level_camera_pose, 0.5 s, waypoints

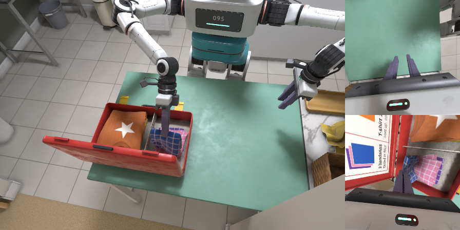R -101 762 366, -12 79 -61, 15 62 77, 3. L 374 770 487, -20 98 4, 18 0 98, 30. Base. Camera 932, -8 86 50, 100 9 0
R475690342488579439515562577003 L594693372480598504518500598030 B500500500

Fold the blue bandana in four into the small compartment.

R474691339488578439515562577004
